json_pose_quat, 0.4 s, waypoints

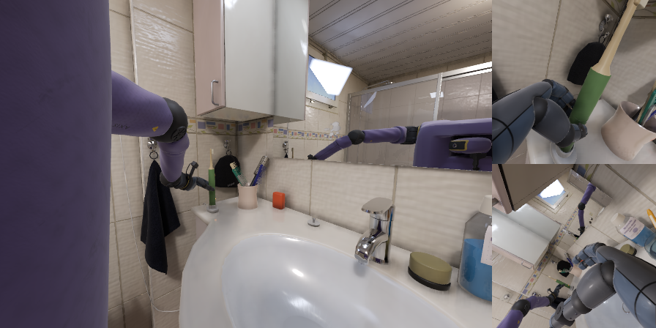R 451 -47 290, -33 93 15, 93 35 -14, 83, tips 17 -11 104, 26 92 107, 7 92 107. L 534 742 108, 82 -23 -53, -26 -96 1, 22, tips 18 -21 105, 26 -59 106, 7 -59 106. Head 52 6. Camera 209 73 296, 62 78 -11, 78 -62 0
{"right": {"position": [0.451, -0.047, 0.290], "rotation": [0.650, -0.411, -0.504, -0.394], "gripper": 0.083, "thumb": [0.017, -0.011, 0.104], "index": [0.026, 0.092, 0.107], "middle": [0.007, 0.092, 0.107]}, "left": {"position": [0.534, 0.742, 0.108], "rotation": [0.069, 0.867, -0.113, 0.480], "gripper": 0.022, "thumb": [0.018, -0.021, 0.105], "index": [0.026, -0.059, 0.106], "middle": [0.007, -0.059, 0.106]}, "head": [0.900, 0.106]}

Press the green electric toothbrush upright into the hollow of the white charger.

{"left": {"position": [0.534, 0.742, 0.107], "rotation": [0.068, 0.867, -0.113, 0.480], "gripper": 0.007, "thumb": [0.020, -0.049, 0.094], "index": [0.026, -0.038, 0.097], "middle": [0.007, -0.047, 0.102]}, "head": [0.902, 0.106]}
